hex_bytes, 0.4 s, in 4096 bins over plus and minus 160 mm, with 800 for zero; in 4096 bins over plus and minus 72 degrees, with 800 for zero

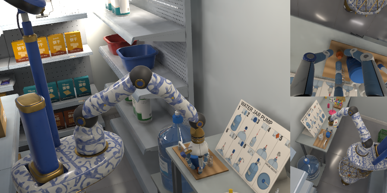R 163 967 1293, 0 100 0, -9 0 100, 34, tips 0 -24 146, 22 12 146, -22 12 146. Camera 1001, -4 41 91, 100 9 0

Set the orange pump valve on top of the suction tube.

7FF80280C800800800CDA80081E8057D87F08058287E4805
